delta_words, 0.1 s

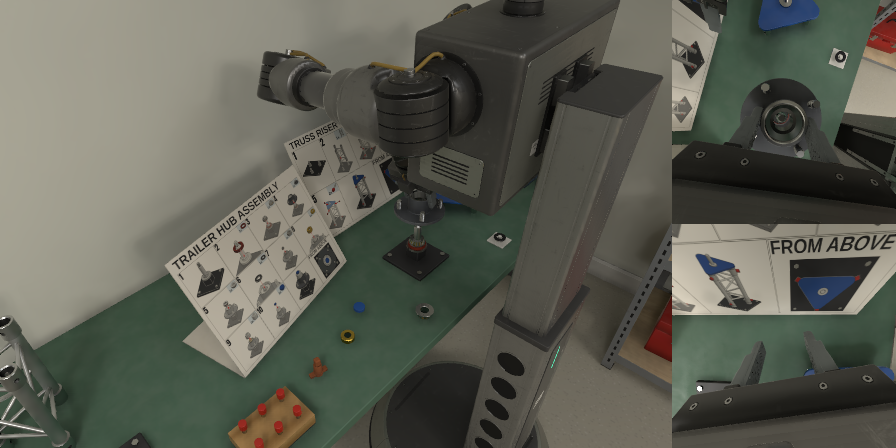R 170 773 1192, -28 94 19, 55 0 84, 54. L 178 685 958, 25 92 30, 76 0 -65, 58. Base. Camera 885, -3 62 78, 100 4 0

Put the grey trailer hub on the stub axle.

R right 0 L right 1 down 7 near 3 tipaway 0 close 9 B500500500
